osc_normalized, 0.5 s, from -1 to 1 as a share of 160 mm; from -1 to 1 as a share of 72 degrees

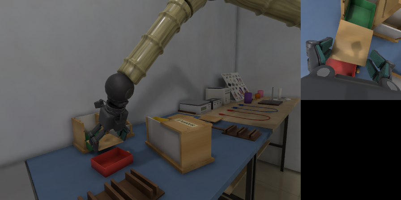R 897 61 67, 43 -23 -87, -46 -89 0, 100. Base. Camera 542 537 306, 35 -92 -16, -94 -34 -5

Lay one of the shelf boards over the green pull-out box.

[0.046, -0.025, -0.023, 0.000, 0.000, 0.000, -0.60, 0.000, 0.000, 0.000]
